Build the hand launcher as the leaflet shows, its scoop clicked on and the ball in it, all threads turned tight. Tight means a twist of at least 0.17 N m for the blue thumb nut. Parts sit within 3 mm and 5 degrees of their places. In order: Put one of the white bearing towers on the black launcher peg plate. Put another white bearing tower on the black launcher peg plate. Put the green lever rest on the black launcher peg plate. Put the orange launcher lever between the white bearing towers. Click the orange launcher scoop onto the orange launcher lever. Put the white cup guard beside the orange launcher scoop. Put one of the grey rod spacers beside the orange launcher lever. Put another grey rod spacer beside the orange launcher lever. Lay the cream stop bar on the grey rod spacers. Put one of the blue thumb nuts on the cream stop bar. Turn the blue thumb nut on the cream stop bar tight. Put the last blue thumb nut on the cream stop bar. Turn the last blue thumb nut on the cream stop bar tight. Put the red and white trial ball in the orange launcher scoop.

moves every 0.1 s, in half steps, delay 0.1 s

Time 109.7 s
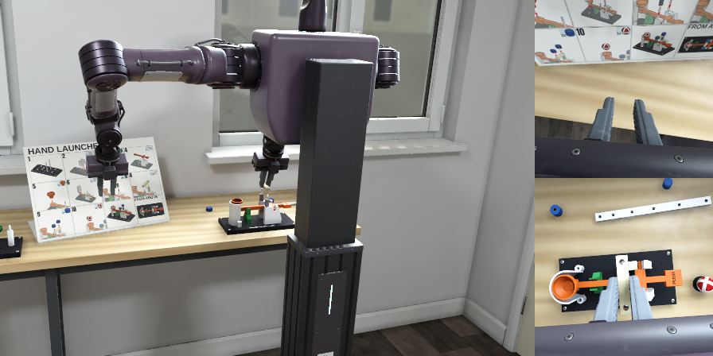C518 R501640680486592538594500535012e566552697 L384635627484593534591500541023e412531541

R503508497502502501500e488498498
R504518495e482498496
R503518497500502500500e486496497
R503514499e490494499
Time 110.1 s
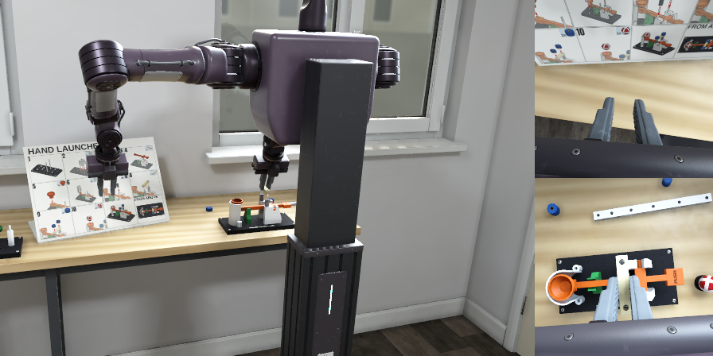C518 R501643680487591539594500534012e564552697 L384635627484593534591500541023e412531541

R503514499500500500500e492498499
R503520499
R503520499
R503514499
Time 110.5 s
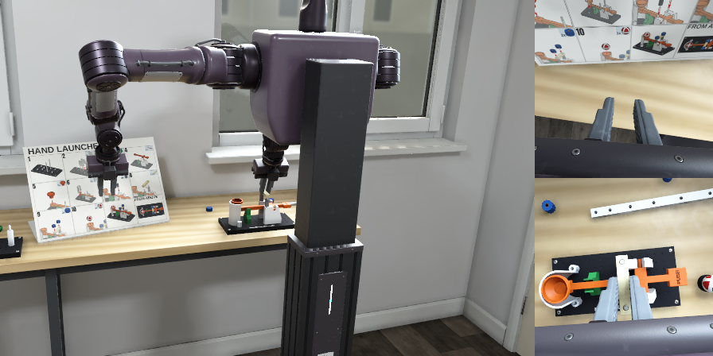C518 R501647680487591539594500533012e563551696 L384635627484593534591500541023e412532541

R503508499
hold
hold
hold
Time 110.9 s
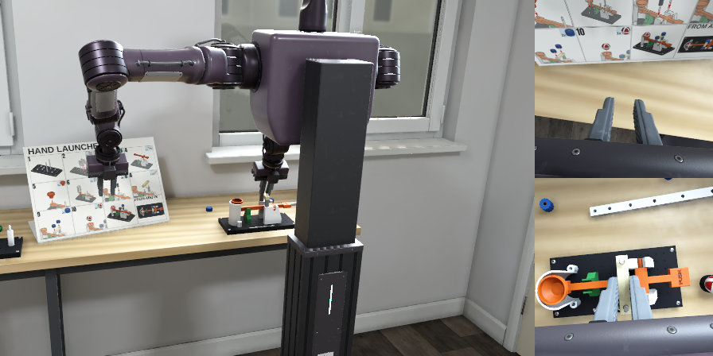C518 R501648680487591539594500533012e563552696 L384635627484593534591500541023e412532541

R503500499
hold
hold
hold
R503498499
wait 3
R503500499502500501510
hold
R503498499500500500500
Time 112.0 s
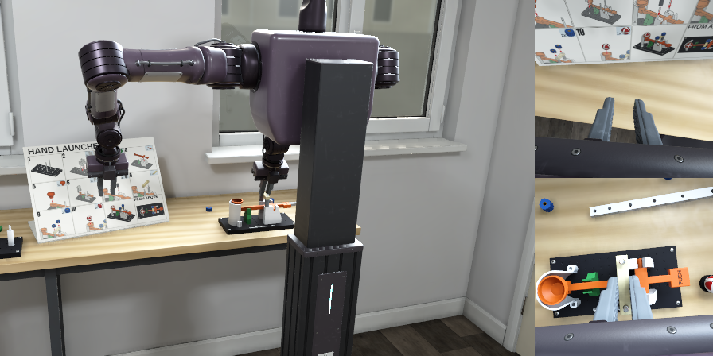C518 R501648680487591539594500533012e563552696 L384635627484593534591500541023e412532541

hold
hold
R503486499
R503464499500500500521e494476504
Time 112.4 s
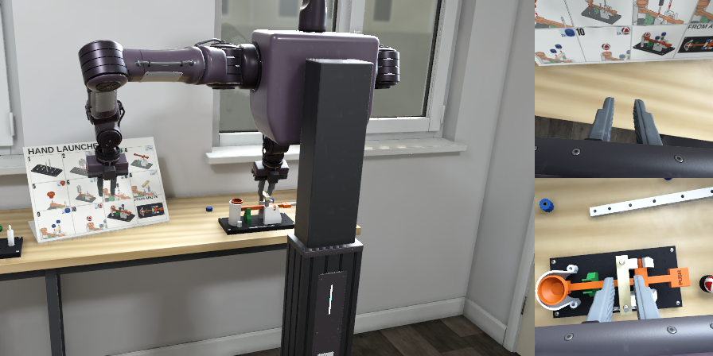C518 R501648680487591539594500533022e563552696 L384635627484593534591500541023e412532541

R508452507e494448511
R518452521e506432513
R535468544e543446515
R552490569e587478512
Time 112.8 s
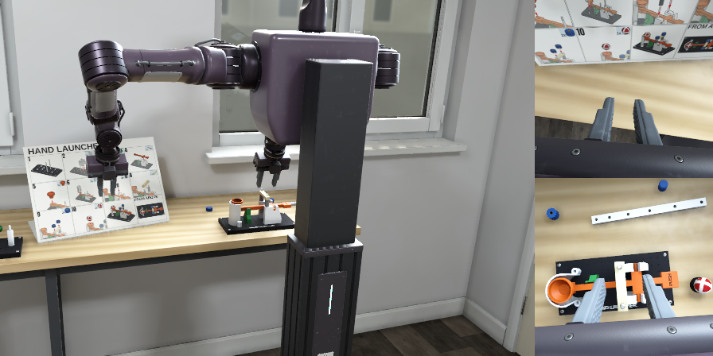C518 R502640681487591539594500533043e563542698 L384636627484593534591500541023e412531541

R558508582500498500500e604498505
R559522585e590492498
R556530586502500501500e576492495
R550530586
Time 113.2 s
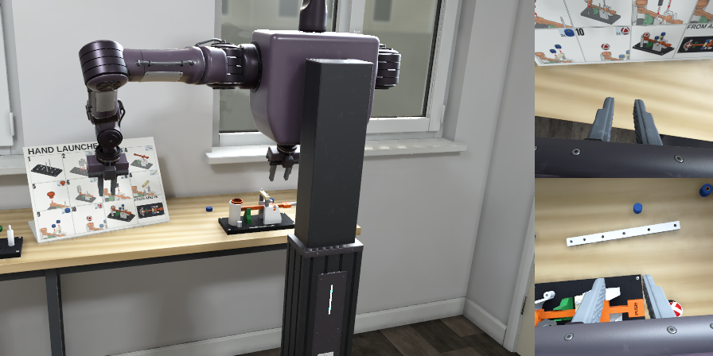C518 R515641700487591539594499534043e583539700 L384635627484593534591500541023e412532541

R551534584
R551534584
R553536585
R553536585501498503500e541524485
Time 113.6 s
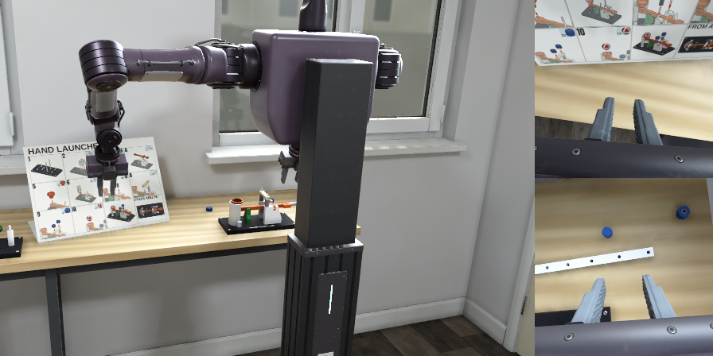C518 R525648719487591539594499534043e596539698 L384635627484593534591500541023e412531541

R553534585e533534484
R553534583
R550534581
R547534576
